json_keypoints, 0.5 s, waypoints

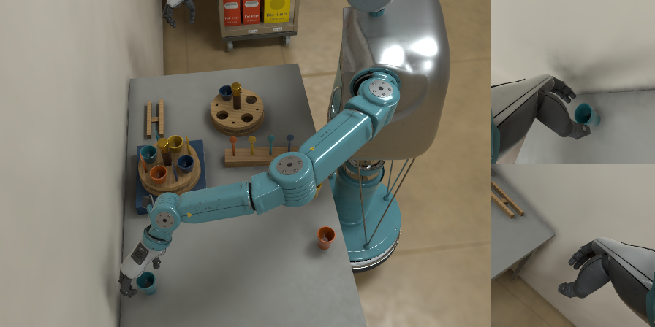R 673 -255 137, -1 0 -100, 95 32 -1, 44, tips 15 17 125, 21 76 126, 5 76 125. L 594 641 82, 0 0 -100, -59 -81 0, 63, tips 15 -8 124, 21 -86 126, 4 -86 125. Base. Camera 274 1056 1170, 9 -58 -81, -99 -12 -2
{"right": {"points": [674.0, -255.2, 257.3, 642.9, -265.6, 137.5, 703.8, -245.3, 137.1], "thumb": [15.1, 16.8, 124.8], "index": [21.3, 75.9, 125.6], "middle": [4.6, 76.2, 125.3]}, "left": {"points": [594.4, 641.0, 202.1, 569.9, 607.2, 82.1, 618.9, 674.4, 82.1], "thumb": [14.6, -7.8, 124.4], "index": [21.2, -86.3, 125.6], "middle": [3.6, -85.7, 125.0]}, "base": [0.0, 0.0, 0.000]}

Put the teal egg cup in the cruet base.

{"right": {"points": [673.8, -255.2, 257.5, 642.5, -265.6, 137.7, 703.8, -245.2, 137.3], "thumb": [15.2, 16.9, 124.8], "index": [21.3, 76.0, 125.6], "middle": [4.7, 76.1, 125.9]}, "left": {"points": [595.3, 639.7, 167.0, 571.0, 606.1, 47.0, 620.2, 673.5, 47.1], "thumb": [14.7, -7.6, 124.4], "index": [21.2, -86.5, 125.6], "middle": [3.6, -85.9, 125.1]}, "base": [-0.1, 0.1, 0.000]}
